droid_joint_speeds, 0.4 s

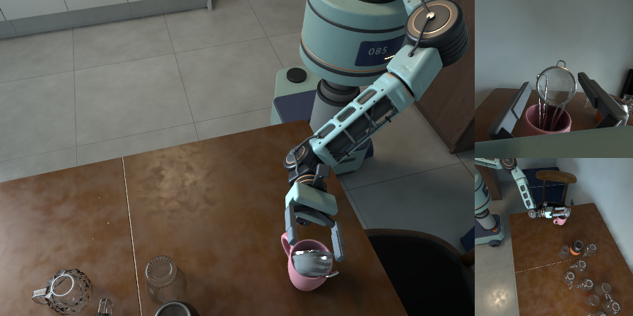R joints 9 94 -55 70 24 -76 -156, 738 -463 149, 90 -31 29, -41 -84 36, 80. Torso joints 120. Camera 977 -666 772, -58 16 -80, 26 96 0

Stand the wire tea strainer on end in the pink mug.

[-0.03, -0.05, 0.04, 0.15, -0.04, -0.10, 0.02, 0.00, -0.002]
